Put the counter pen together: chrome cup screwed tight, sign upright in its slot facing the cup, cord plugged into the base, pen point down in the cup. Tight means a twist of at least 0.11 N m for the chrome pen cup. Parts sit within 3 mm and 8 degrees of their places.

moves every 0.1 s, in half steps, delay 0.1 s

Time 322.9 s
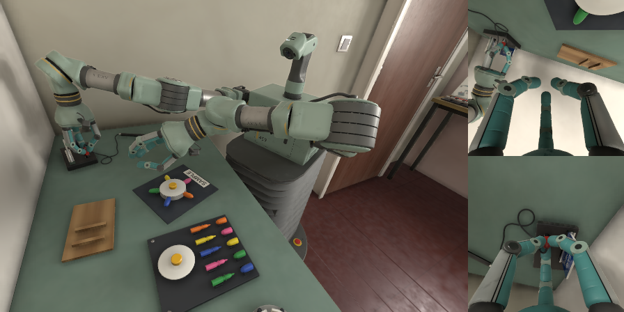C535 R391607395501600498405500469007t500489646i510506646m489506646e460561408 L447588363415550483551569449020t500518646i516491646m485491647e558543341

R504492501t500492501i506503500m495504500
R504494501i506503500
Rt500498501i502502501
Rm500500501
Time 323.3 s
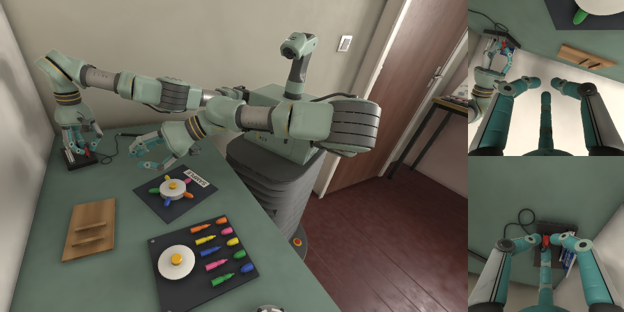C535 R392607395501600498405500469020t500482647i516509646m485509646e459561409 L447588363415550483551569449020t500518646i516491646m485491647e558543341

Rt500501500i499500500
hold
hold
R504478501
R504460504t500496500i503502500m497502500
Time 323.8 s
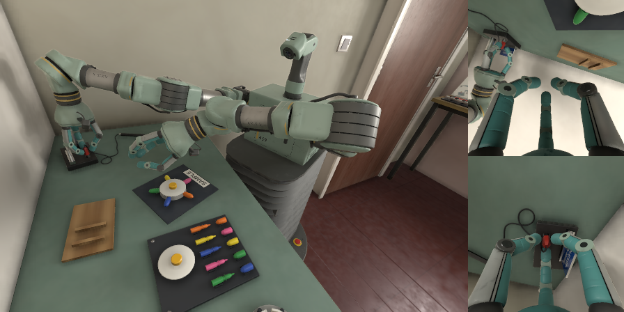C535 R392607395501600498405501469019t500482647i515509647m485509647e459561409 L447588363415550483551569449020t500518646i516491646m485491647e558543341

R509444517500498500500t500495500i505502500m495503500
R515444537500494500500
R525466569500488500500t500498500
R535492599500482500500
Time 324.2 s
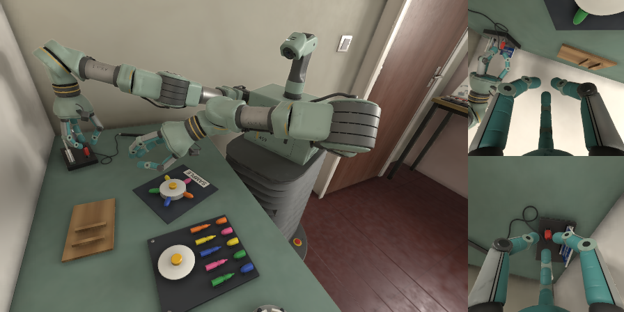C535 R393599399501600498406500466029t500478647i520511647m480512647e461555410 L447588363415550483551569449020t500518646i516491646m485491647e558543341

R544514618501480499500e544470481
R548522628501478499500
R548524631501478499500
R547524630503476500500
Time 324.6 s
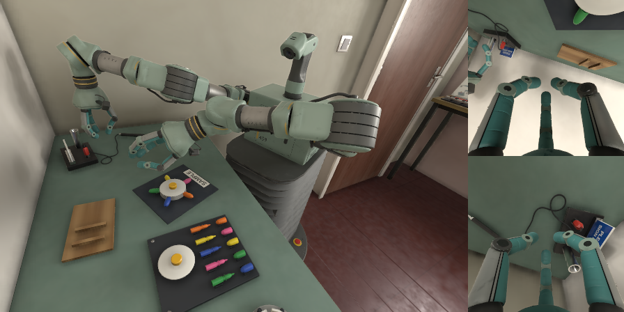C535 R398601416502600498410501457030t500477647i520511647m480512647e468550407 L447588363415550483551569449020t500518646i516491646m485491647e558543341

R544524621503478500500
R539522608503480500500e500480511
R532516585501486499500
R523510562501490499500
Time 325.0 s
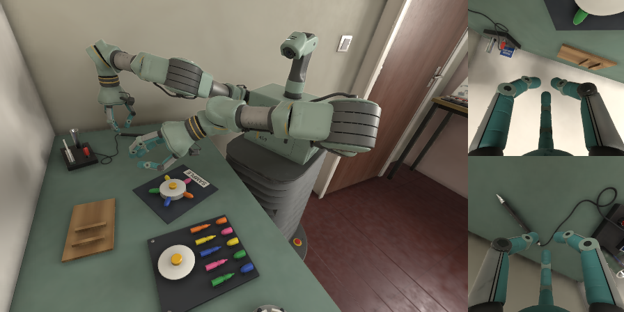C535 R405605435502600499415501447030t500477647i520511647m480512647e469546409 L447588363415550483551569449020t500518646i516491646m485491647e558543340

R516504538501494499500
R509502520
hold
hold
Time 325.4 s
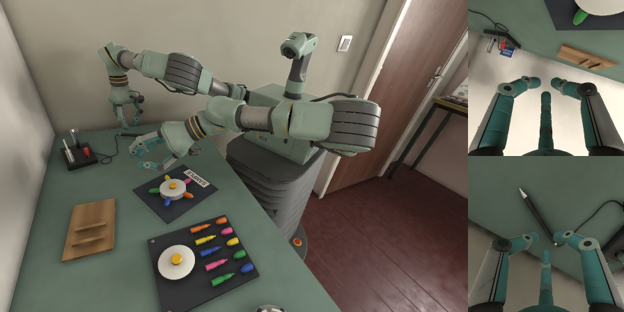C535 R407607441502600499417501444030t500477647i520511647m480512647e468545410 L447588363415550483551569449020t500518646i516491646m485491647e558543340

hold
R504508501
R506520503503498500500
R506530503
R504534501
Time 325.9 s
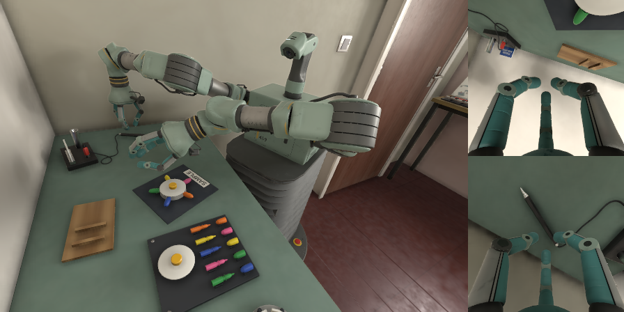C535 R407609442503600500418502443030t500477647i520511647m480512647e468547409 L447588363415550483551569449020t500518646i516491646m485491647e558543340

R503530503500498500500
R503528503
R503522503
R503520500
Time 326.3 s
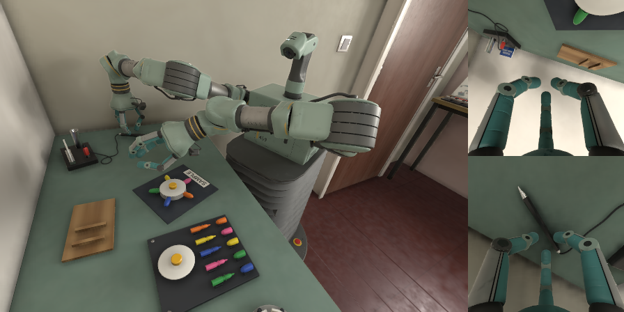C535 R407614442503600501418503442030t500477647i520511647m480512647e467550408 L447588363415550483551569449020t500518646i516491646m485491647e558543340

R503512500
hold
R503502500
hold
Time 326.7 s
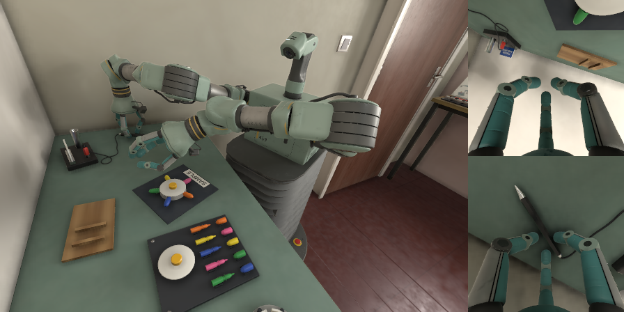C535 R407616442502600500418502442030t500477647i520511647m480512647e467552407 L447588363415550483551569449020t500518646i516491646m485491647e558543341

R503500500
Rt500505500i496498500m504498500
Rm504497500
Rt500506500i495498500m504497500
Rt500506500i495498500m504497500
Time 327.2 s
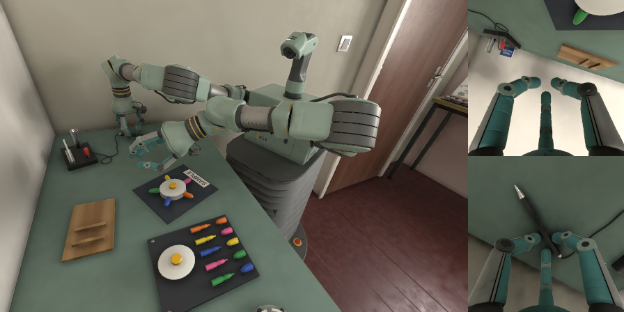C535 R407616442502600501418502442021t500482647i517509647m483510646e467552407 L447588363415550483551569449020t500518646i516491646m485491647e558543340

Rt500505500i496498500m504498500
Rt500506500i496497500m504498500
Rt500506500i496497500m504498500
Rt500506500i500499500m504498500
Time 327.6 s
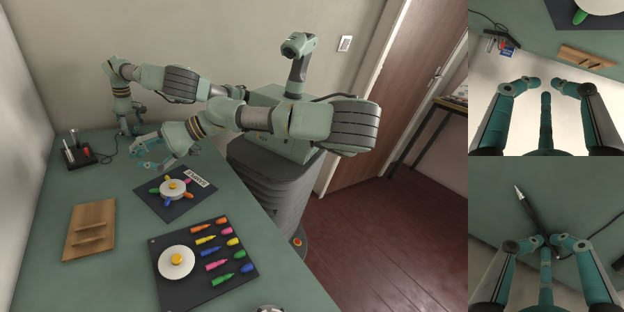C535 R408616442502600500418502442011t500489648i513508647m488507647e467552407 L447588363415550483551569449020t500518646i516491646m485491647e558543340

Rt500507499m505498500
Ri500499499m505497500
Rm505497500
Rt500504499m505497500
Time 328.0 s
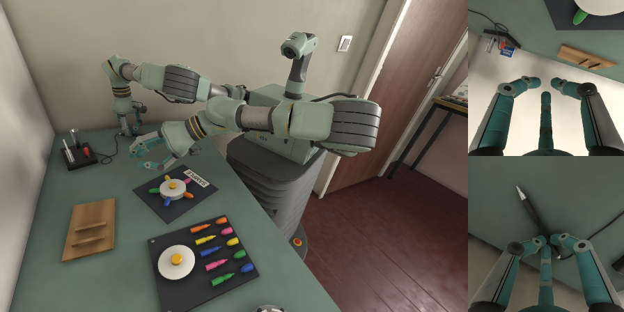C535 R407616442503600501418502442005t500493648i514509647m492504647e467552407 L447588363415550483551569449020t500518646i516491646m485491647e558543340

Rt500504498i496497498m503498498
Rt500508496i491494496m508496495
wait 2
R503480500
R501458499e506472511
R497434497496498507500
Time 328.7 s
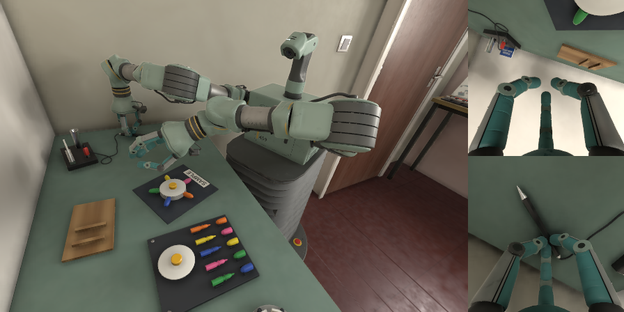C535 R407613442503600500418503442004t500494647i513508647m493504647e467550407 L447588363415550483551569449020t500518646i516491646m485491647e558543340

R494422494493494516500
R491424489488490527500
R487434485482486536500
R483442480479484541500
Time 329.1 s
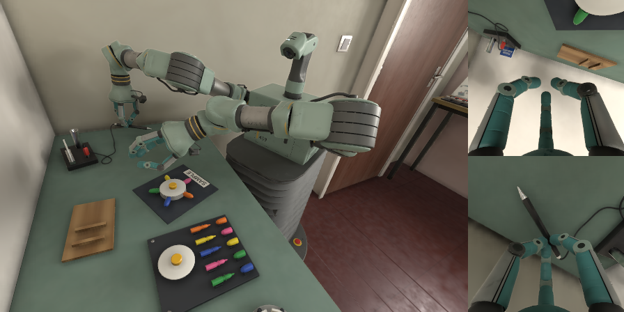C535 R405603440491599495421490439004t500494647i513508647m493504647e472543409 L447588363415550483551569449020t500518646i516491646m485491647e558543341

R480446480479484544500
R479448479479484544500
R479448479479484544500e534474500
R479448479478482545500
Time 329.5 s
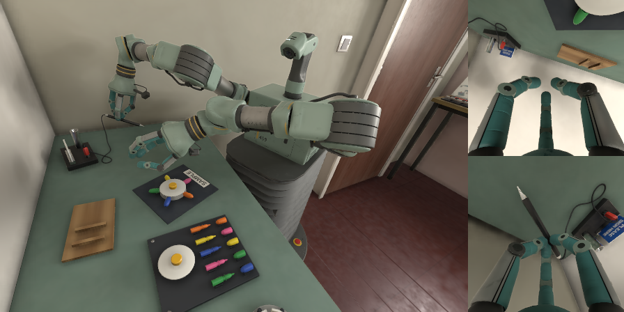C535 R401595436469593482433465435004t500494647i513508647m493504647e478538408 L447588363415550483551569449020t500518646i516491646m485491647e558543341

R480448480478482545500
R480450480478482545500
R480450480478484545500
R479450479478484545500
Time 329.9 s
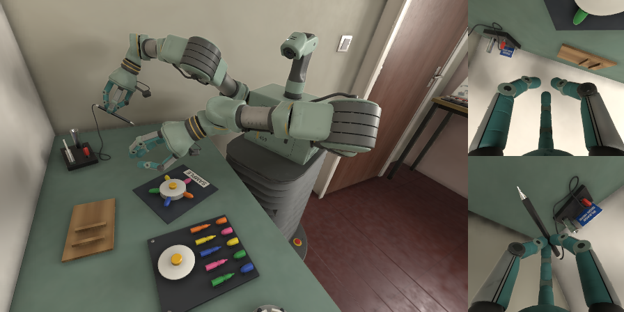C535 R397587432450580467451442435004t500494647i513508647m493504647e482534410 L447588363415550483551569449020t500518646i516491646m485491647e558543341

R479450479479484544500
R479450479479484544500
R477450480479482544500
R477452480478482545500
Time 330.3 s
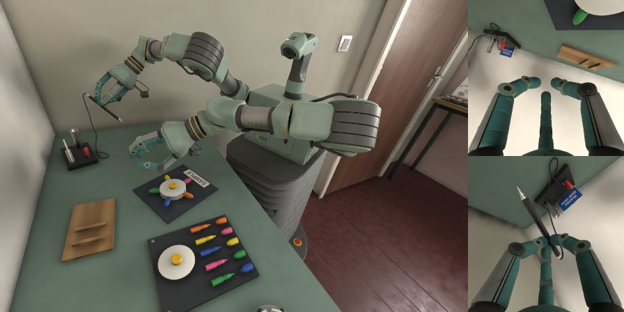C535 R392578428435559451476424440004t500494647i513508647m493504647e483532411 L447588363415550483551569449020t500518646i516491646m485491647e558543341

R477452480478482545500
R477452480478484545500e479492519
R476452479478484545500e475494520
R474458475478484545500
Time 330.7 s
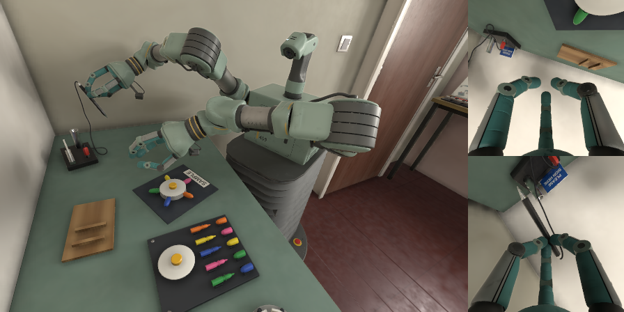C535 R388570424429535439501414449004t500494647i513508647m493504647e480529414 L447588363415550483551569449020t500518646i516491646m485491647e558543340

R473470468479486544500
R468494452482488544500
R467520440485492541500
R471532441486496534500
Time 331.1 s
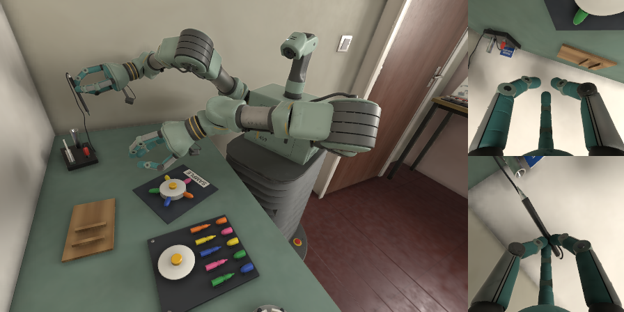C535 R382569416427512432525413458004t500494647i513508647m493504647e474534414 L447588363415550483551569449020t500518646i516491646m485491647e558543341

R477532452490498524500e476562468
R487520470493500516500
R496508484
hold
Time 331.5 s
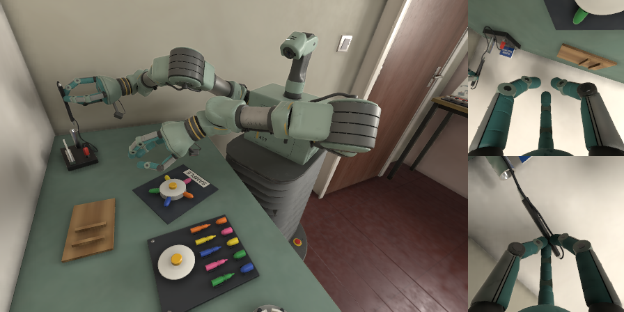C535 R379573411427503432533414462004t500494647i513508647m493504647e471542410 L447588363415550483551569448020t500518646i516491646m485491647e558543340

hold
hold
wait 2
R501506501501500501500
R501516501503500503500
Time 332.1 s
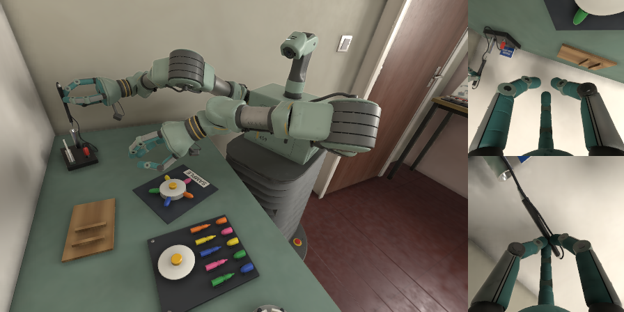C535 R379573411427503432533414461004t500494647i513508647m493504647e471543409 L447588363415550483551569449020t500518646i516491646m485491647e558543340

R501524501
R501526501
R501524501
R501524501
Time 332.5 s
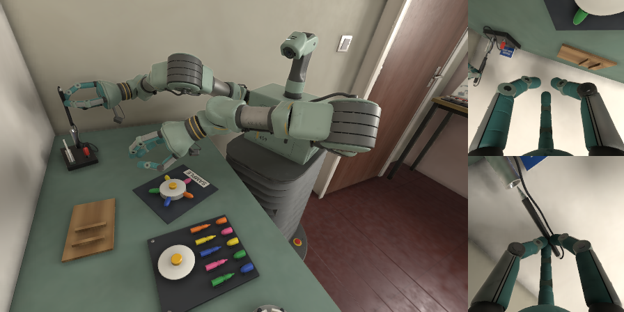C535 R379577411427503432534415460004t500494647i513508647m493504647e469546408 L447588363415550483551569449020t500518646i516491646m485491647e558543340

R503528503
R503534503
R504538501e484528496
R503538500e486526497
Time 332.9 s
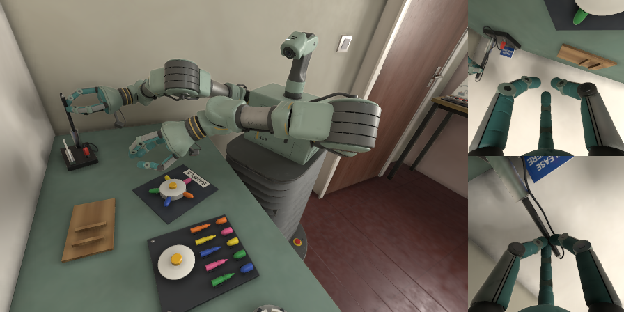C535 R379582411427503432534415460004t500494647i513508647m493504647e467550407 L447588363415550483551569449020t500518646i516491646m485491647e558543340

R503532500
R503524500
R503518500
R504514501
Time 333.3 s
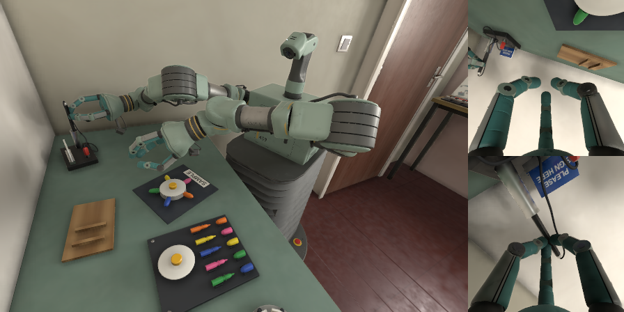C535 R379588411427503432534415460004t500494647i513508647m493504647e466553407 L447588363415550483551569449020t500518646i516491646m485491647e558543341

R504510501
hold
hold
R501498501
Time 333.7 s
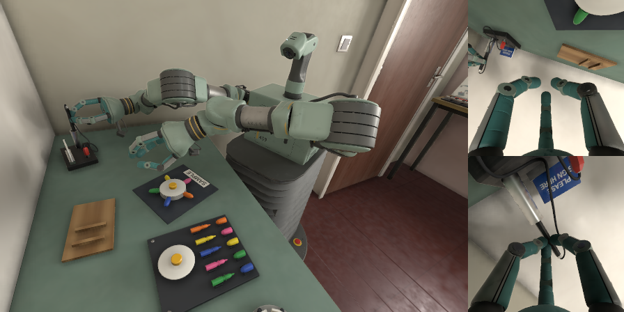C535 R379589411427503432534415461003t500494647i513509647m493504647e465555407 L447588363415550483551569449020t500518646i516491646m485491647e558543341

hold
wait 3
Rt500501498i496496497m502498497
Rt500491499i502500498m494503499
Rt500485500i506502499m489506500
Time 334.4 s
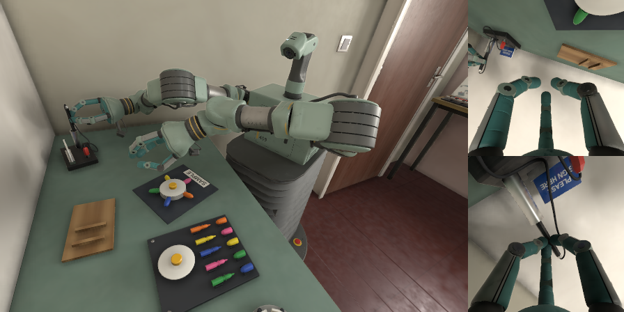C535 R379590411427503432534415460006t500492646i513508646m492505646e465555407 L447588363415550483551569449020t500518646i516491646m485491647e558543341

Rt500485500i507503500m489506501
Rt500492500i505502501
Rt500497500
hold
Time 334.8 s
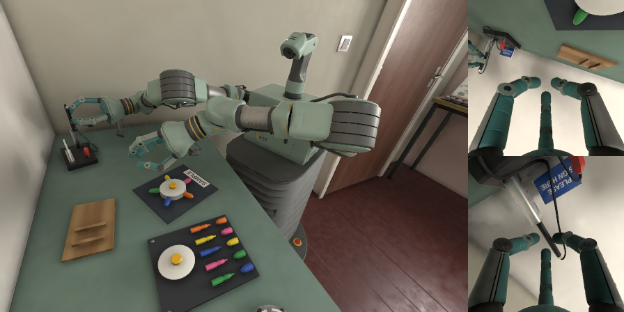C535 R379590411427503432534415460027t500478646i519511646m482510646e465555407 L447588363415550483551569449020t500518646i516491646m485491647e558543341

hold
hold
hold
R519494515
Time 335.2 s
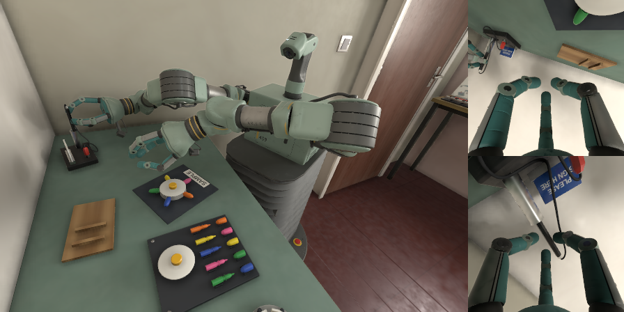C535 R379590411427503432534415460028t500478646i519511646m481511647e465555407 L447588363415550483551569449020t500518646i516491646m485491647e558543341

R536488529t500496500i504503500m496502500
R559474552t500487500i511507500m489507500
R571458564t500480500i517510500m482510500e504472510
R570434566i514508500e510448521
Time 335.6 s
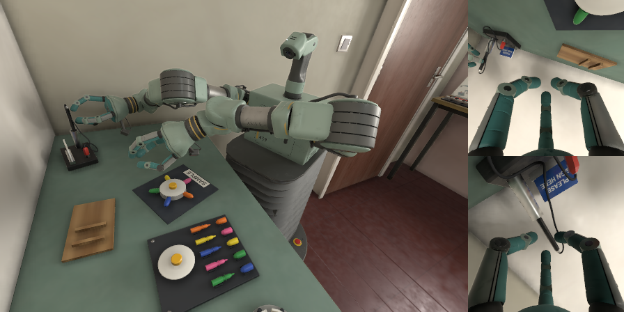C535 R384588416427503432534415460044t500469647i526515647m474515647e466553407 L447588363415550483551569449020t500518646i516491646m485491647e558543341

R563418559
R549420545m497502500
R536436532
R523460520
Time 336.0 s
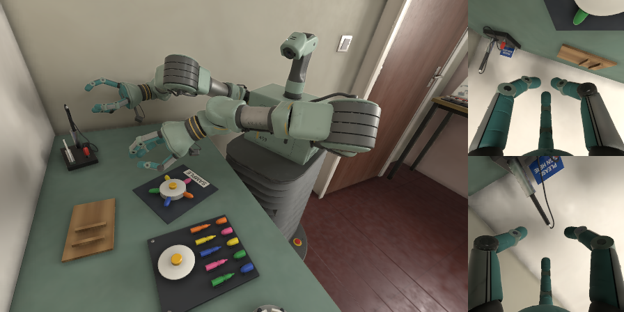C535 R394575425427503432534415460069t500457646i537521647m463521647e469542411 L447588363415550483551569449020t500518646i516491646m485491647e558543341

R513478510
hold
hold
hold
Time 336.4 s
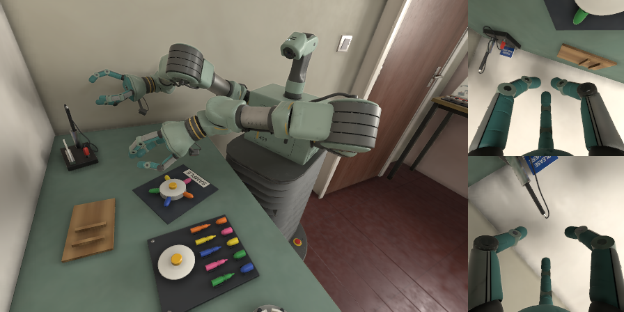C535 R395573426427503432534415460069t500457646i537521647m463521647e470540412 L447588363415550483551569449020t500518646i516491646m485491647e558543341

hold
hold
hold
hold
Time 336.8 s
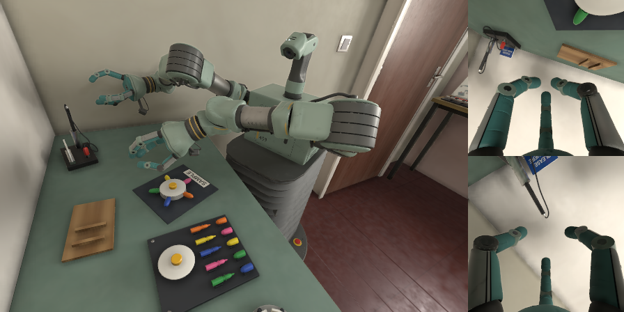C535 R395573426427503432534415460069t500457646i537521647m463521647e470540412 L447588363415550483551569449020t500518646i516491646m485491647e558543341

hold
hold
hold
hold
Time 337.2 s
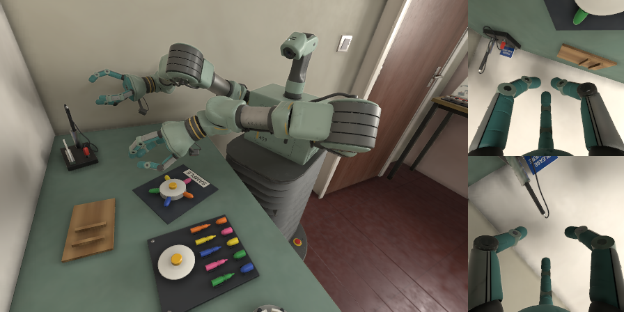C535 R395573426427503432534415460069t500457646i537521647m463521647e470540412 L447588363415550483551569449020t500518646i516491646m485491647e558543341

done
